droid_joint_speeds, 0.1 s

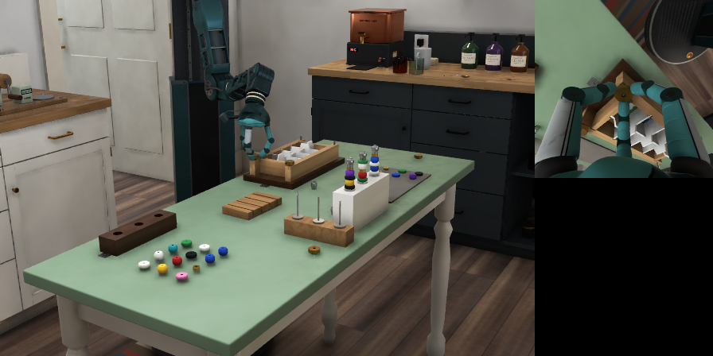R joints -22 8 105 -31 -87 -131, 453 105 82, 0 0 -100, -84 54 0, 25, tips 0 -22 151, 18 10 151, -17 10 151. Torso joints 762. Base. Camera 2440 -278 644, -93 20 -30, 21 98 -2

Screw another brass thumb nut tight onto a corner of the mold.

[0.28, -0.15, 0.20, 1.06, 0.56, -1.69, 0.82, 0.000, -0.021, 0.006, -0.002, -0.003, 0.011, -0.015, 0.014, 0.008, 0.000, 0.000, 0.000, 0.00]
